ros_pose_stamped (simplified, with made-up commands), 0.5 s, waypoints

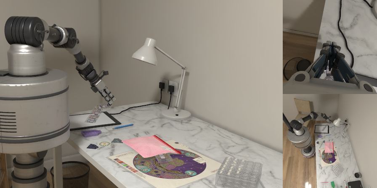R 756 -114 62, 41 -45 -79, -74 -67 0, 2. Camera -1268 -759 631, 95 22 -24, 23 -97 2
pose: {position: {x: 0.7555, y: -0.1140, z: 0.0619}, orientation: {x: 0.864, y: -0.384, z: 0.298, w: 0.131}}
gripper: {position: 0.0024}

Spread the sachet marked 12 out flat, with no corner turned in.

pose: {position: {x: 0.7548, y: -0.1140, z: 0.0695}, orientation: {x: 0.864, y: -0.385, z: 0.298, w: 0.131}}
gripper: {position: 0.0528}
